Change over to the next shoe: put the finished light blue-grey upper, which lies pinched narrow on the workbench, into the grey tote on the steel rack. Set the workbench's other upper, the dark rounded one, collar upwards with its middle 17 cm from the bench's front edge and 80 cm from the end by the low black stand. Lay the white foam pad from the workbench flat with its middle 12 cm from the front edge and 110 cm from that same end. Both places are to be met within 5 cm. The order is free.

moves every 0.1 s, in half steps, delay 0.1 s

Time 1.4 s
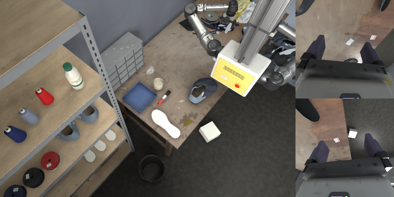C561 R728838569500600500576500436094e782805508 L659834610500600500576500436094e578800614

hold
R497502497500496500500 L514506502
R494504492500488500500 L539514508
R489506485500480500500 L566524514500498500500
R483508480500472500500 L587530519500496500500
R479510476500468500500 L600536520
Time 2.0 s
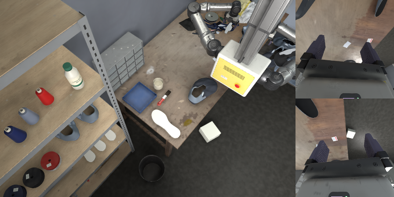C561 R726839566500600500583500444094e782805508 L668838612500600500577500436094e585800617

R477512474500466500500 L605538521500498500500
R477512474500464500500 L607538521501496499500e603502517
R477512474500464500500 L607538521501496499500e605504511
R477512474500464500500 L606540523e602510506
R475512474500464500500 L605544521500498500500e602514500
